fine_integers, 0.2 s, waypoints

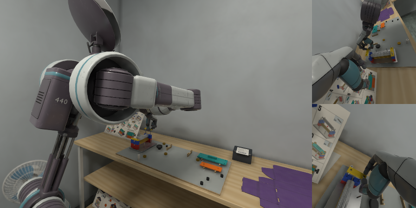R 706 248 133, 1 3 -100, 100 8 1, 5, tips 25 38 133, 27 73 136, 9 55 78. L 591 465 246, 0 1 -100, -65 76 0, 40, tips 22 -28 153, 30 -88 155, 6 -88 154. Camera -242 -659 550, 73 67 -14, 68 -73 4
70597,24837,13265,-21182,-22974,-490,540,2463,3847,13350,2670,7307,13557,862,5547,7844,59130,46543,24620,-10822,29433,59,3975,2151,-2809,15297,3027,-8811,15478,573,-8836,15448

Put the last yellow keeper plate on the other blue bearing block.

70625,24867,12509,-21179,-22993,-483,0,2545,5065,12817,2865,6058,12876,863,5550,7834,59113,46515,24539,-10727,29447,3,3992,2170,-2815,15299,3029,-8805,15480,576,-8837,15378
